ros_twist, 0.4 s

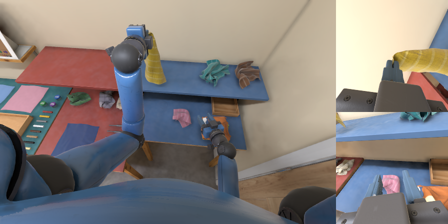R 488 -145 1084, 88 33 -34, 35 -94 0, 45. L 614 153 1446, 96 1 -26, -26 -5 -96, 2. Base. Camera 98 7 1754, 51 6 -86, 11 -99 0

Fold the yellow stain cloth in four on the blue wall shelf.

right_twist: {linear: {x: 0.000, y: 0.000, z: 0.000}, angular: {x: 0.00, y: 0.00, z: 0.00}}
right_gripper: {position: 0.045}
left_twist: {linear: {x: -0.016, y: -0.006, z: 0.045}, angular: {x: 0.11, y: -0.03, z: -0.05}}
left_gripper: {position: 0.000}
cmd_vel: {linear: {x: 0.000, y: 0.000}, angular: {z: 0.000}}
